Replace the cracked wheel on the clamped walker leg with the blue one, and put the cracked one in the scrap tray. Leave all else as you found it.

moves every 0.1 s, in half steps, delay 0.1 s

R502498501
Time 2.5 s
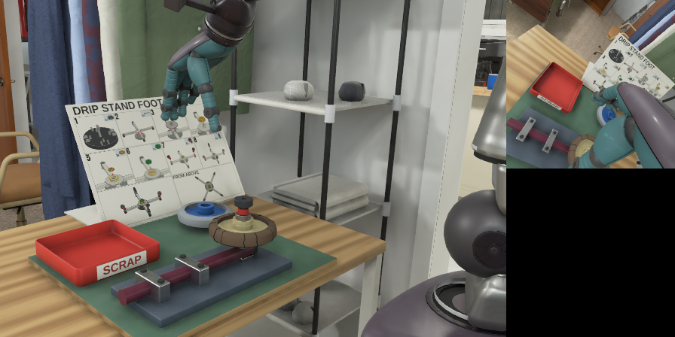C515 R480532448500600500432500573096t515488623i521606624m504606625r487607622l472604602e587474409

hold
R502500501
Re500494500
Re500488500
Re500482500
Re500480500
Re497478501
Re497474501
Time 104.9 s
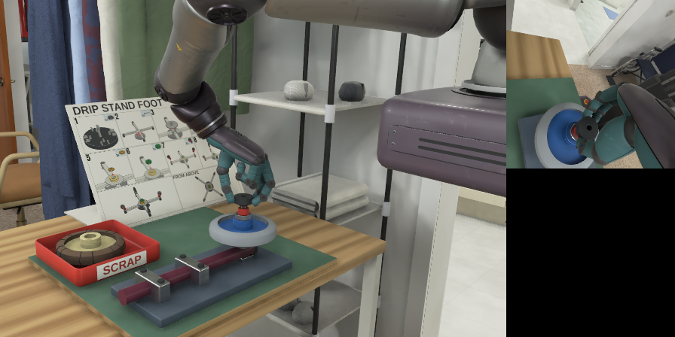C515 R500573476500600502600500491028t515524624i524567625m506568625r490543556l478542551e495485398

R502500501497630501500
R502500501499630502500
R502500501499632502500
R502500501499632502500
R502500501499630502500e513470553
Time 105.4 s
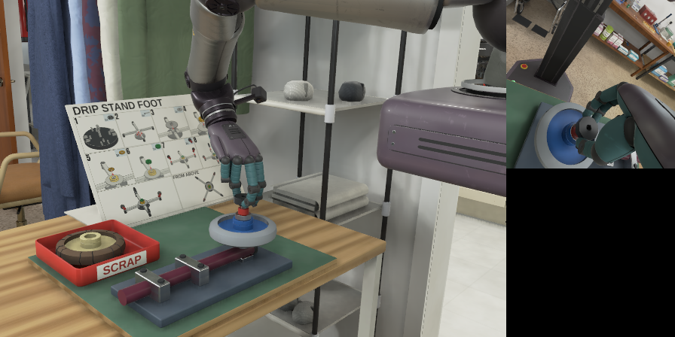C515 R500573476501600501544500410028t516524624i524567625m506568625r490543556l478542551e495482422

R502500501501630503500
R502500501501630503500
R502500501499630502500
R502500501499630502500e508456497
R502500501500630500500t500517496
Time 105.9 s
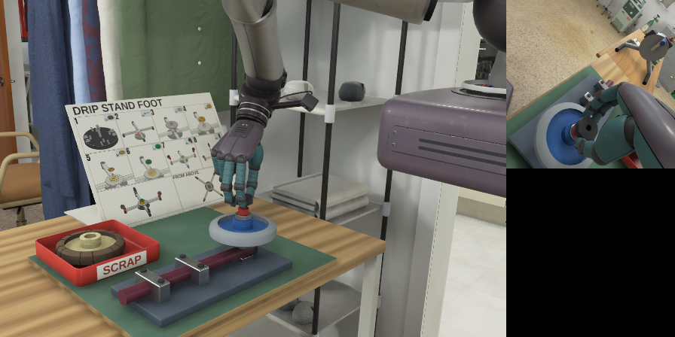C515 R500573476500600500446500416028t516524624i524567625m506567625r490543556l478542551e498473430

R503500499500630500500
R503500499500630500500e505450450
R502500501502630501500
R502500501502630501500e507454421
R502500501502630501500
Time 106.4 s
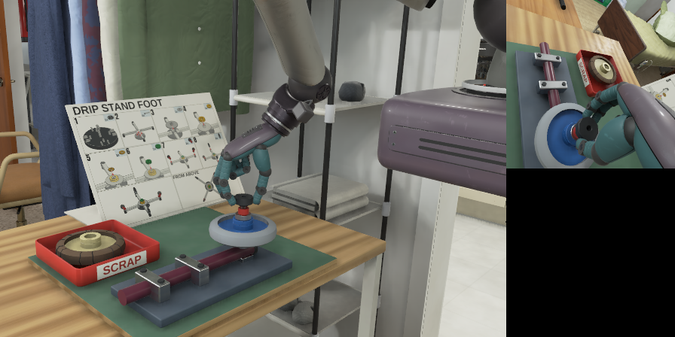C515 R500573476500600499400500502028t515523624i523566625m506567625r490543556l478542551e500462422

R502500501500628500500e512460401
R502500501500628500500
R502500501501630498500
R502500501503630499500
R503500499503630499500
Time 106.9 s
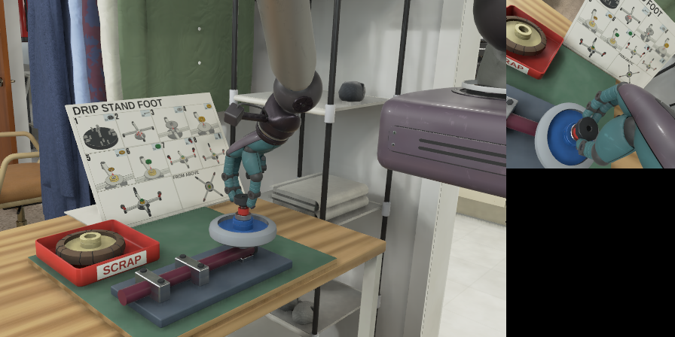C515 R500573477499600499449500586028t515523624i523566625m506567625r490543556l478542551e503452403

R503500499500630500500
R503500499500630500500e492524477
R501500498500630500500
R501500498501628498500
R501500498499628497500
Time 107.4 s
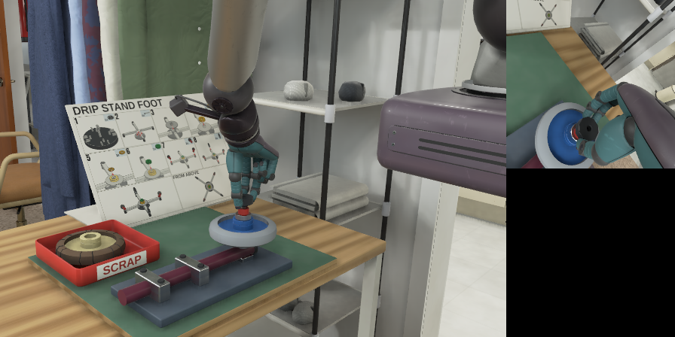C515 R500573477499600500547500588028t514523624i523566625m506567625r490543556l478542551e503454395

R501500498498630499500
R501500498498630499500
R500500500498630499500
R502500501498628499500
R502500501499628502500
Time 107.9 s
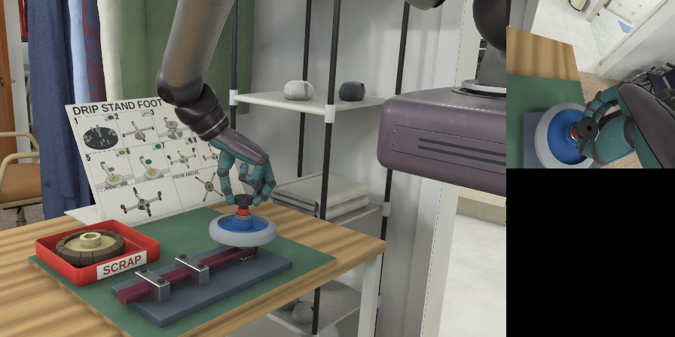C515 R500573476500600501600500506028t515524624i524567625m506568625r490543556l478542551e498464409

R502500501499630502500
R502500501499626502500
R500500500497588501500
R500500500499544502500
hold
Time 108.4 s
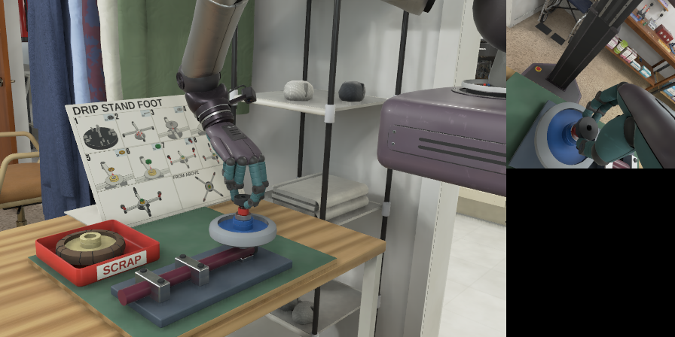C515 R500573476501600500563500422028t515524624i524567625m506568625r490543556l478542551e500466430

R502500501500502500500
hold
hold
R502500501502488501500t501513497i499493498m500493497
R502500501502470501500t500505499i500497499m500497499
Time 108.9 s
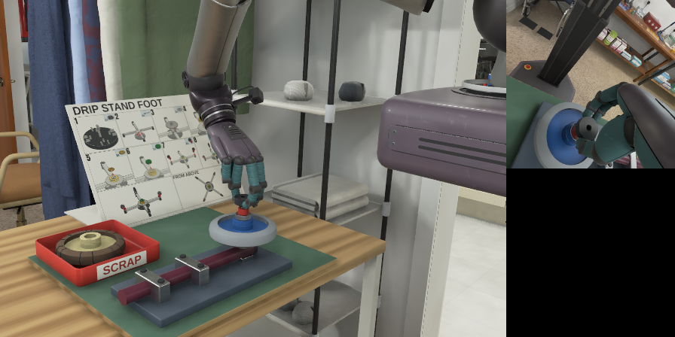C515 R500573476501600500558499418028t515524624i524567625m506568625r490543556l478542551e500466432

R502500501502434501500t500499500i500501500m500501500
R502500501500398500500t499497500i500503500m500503500
R502500501500374500500t499495500i500504500m500505500
R504500502500366500500t499493500i500507500m500508500r500499502l500499501
R504498502500364500500t499496500i500507500m500506500r500498506l501497503e502478389
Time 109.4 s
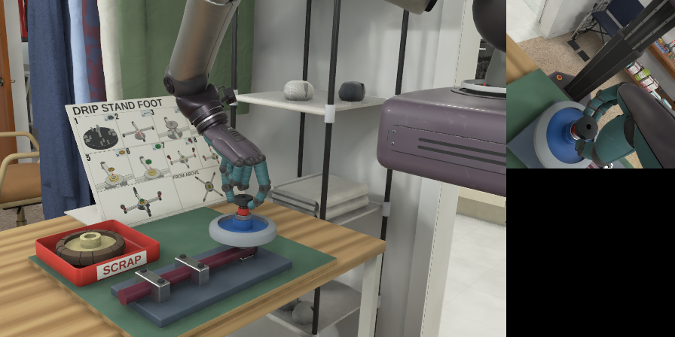C515 R500573476500600500591500459035t516521625i524571625m506571625r490543556l478542551e498466421

R504496502501364498500i500503500m500503500r500499505l500499504
R504496502503364499500r500499503l501499503
R503496503503364499500r500498504l500500502
R504496502503364499500l501499505
R502496501501364498500r500499503
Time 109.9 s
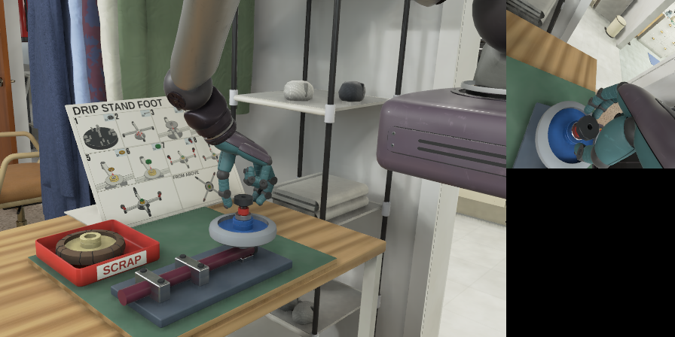C515 R500573476499600500582501557045t515517625i524576625m506577625r490541562l478540555e501459399

R501496498501364498500r500500502l501499503
R503498499501364498500l500500501
R503498499502364501500r500501501
R501498498500364500500e493496549
R502498494500364500500
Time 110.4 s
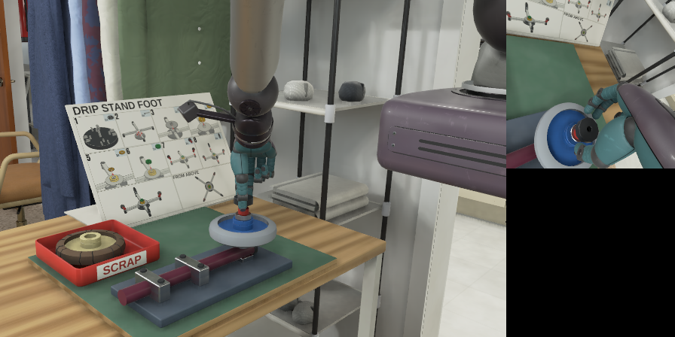C515 R500573477500600500493500600045t515517625i524576625m506577625r490540565l479539559e505451397

R503500493500364500500
R505500493499364502500e481536594
R505498493497364501500e484544597
R505498493497364501500e488548592
R507498494497364501500e491550585
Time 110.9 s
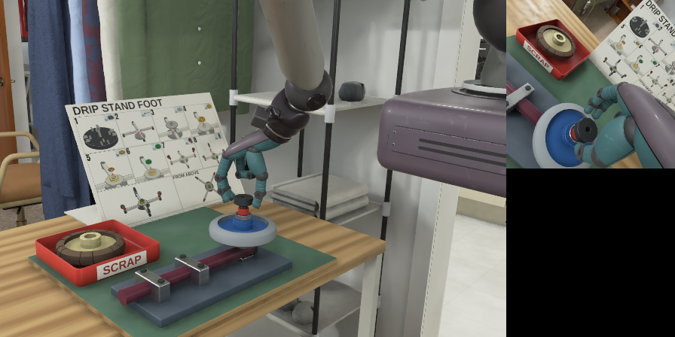C515 R500573477500600500411500545045t515517625i524576625m506577625r490540566l479539559e501457415

R507498494497364501500e494552573
R508498497498364499500e494554558
R508498497498364499500
R508498497498364499500
R506498496498366499500e491554511
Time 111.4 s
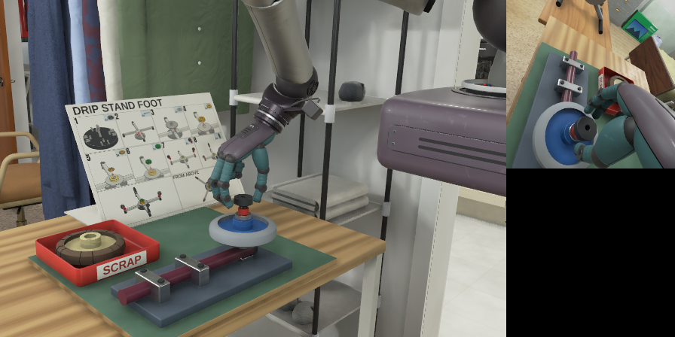C515 R500573477501600500416501446045t515517625i524576625m506577625r490540566l479539559e499468429

R505498498498368499500
R504498500498368499500
R504498500498368499500
R504498500498368499500e487538453
R503500499498370499500
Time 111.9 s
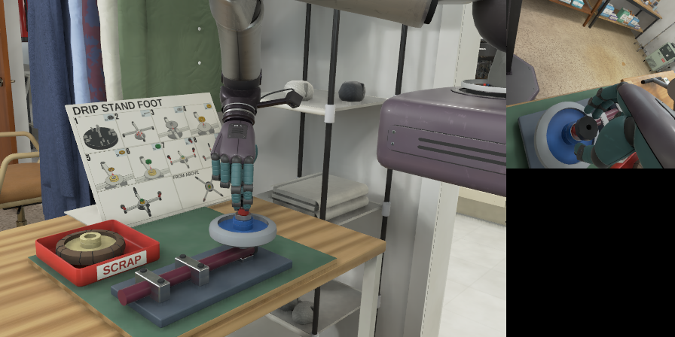C515 R500573476500600501505501400045t515517625i524576625m506577625r490540566l479539559e497478428

R503500499500370500500
R503500499500370500500
R503498499500370500500e496516393
R503498499500370500500
R502498501500368500500
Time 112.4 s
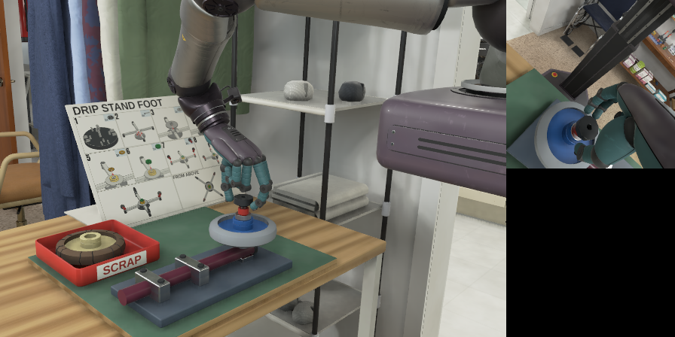C515 R500573476500600500588500452045t515517625i524576625m506577625r490540566l479539559e495483410

R502498501502368501500
R504498500502368501500
R504498500502370501500
R504498500502370501500
R504498500502370501500
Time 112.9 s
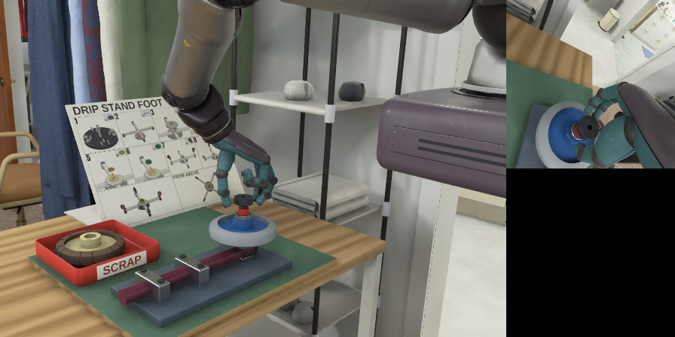C515 R500573476499600499586501551045t515517625i524576625m506577625r490540566l479539559e499480384

R504498500502374501500
R507498499502382501500
R507498499504414502500
R504496500503454503500
hold
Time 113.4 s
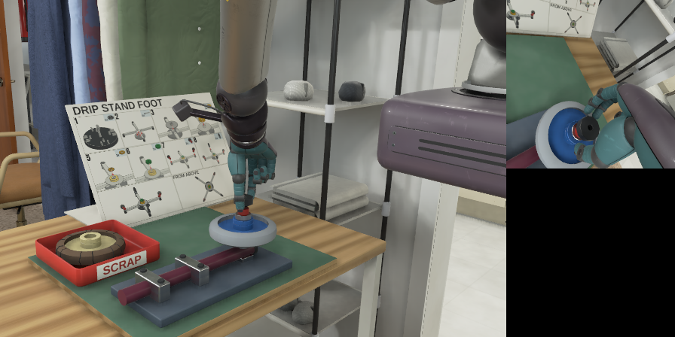C515 R500573476500600499511501599045t515517625i524576625m506577625r490540566l479539559e504457390

hold
hold
hold
hold
hold
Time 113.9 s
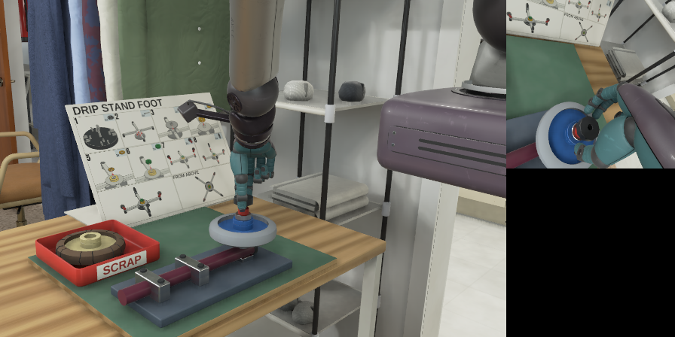C515 R500573476500600500504500600044t515517625i524576625m506577625r490540566l479539559e504453393

R504500500
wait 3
R504494502t500506500i500496500m500495500
R504492502501502498500
R504492502501504498500i500496500
R503496499500506500500t500505500i500496500m500495500
R503498499500508500500t500500499i500496500
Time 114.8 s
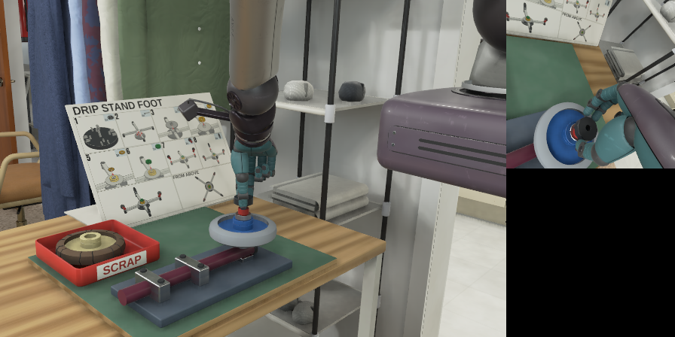C515 R500572476500600500505500600036t515522625i524572625m506572625r490540566l479539559e504454392

R502498501500512500500t500499499i500496500m500496500
R504498502500522500500t500499500i500496500m500495500
R504500500500534500500t501505500i499500500m500499500
R503500499500564500500t501512499i499498500m500498499r500500498l500500498
R503498499500592500500t502517497i499496499m500496498r500500497l501500497
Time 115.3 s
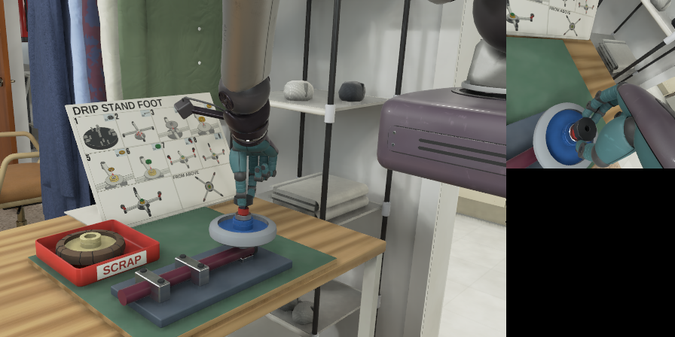C515 R501572477500600500519500598031t514521624i524568625m506567626r490540566l479539559e504460385

R500498500500614500500t503517496i499494498m500494497r500500497
R501498503500626500500i499493498m500493497r500500497l501501497
R503498503500630500500t504517496i499490498m500491497r500500497
R503498503500632500500r500500497l500500498
R503498503500632500500i499491498r500500497l500500498
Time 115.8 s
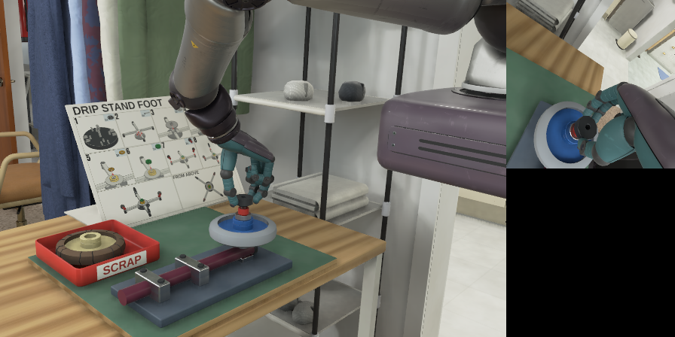C515 R500573476499600500586501551029t513525624i524569625m506568625r490540561l479540555e499483382

R503498503498632499500
R505498504498632499500r500501497l500501498
R505498504498632499500
R505498504500632500500
R506498502499632502500t505517496r499501499l500501499
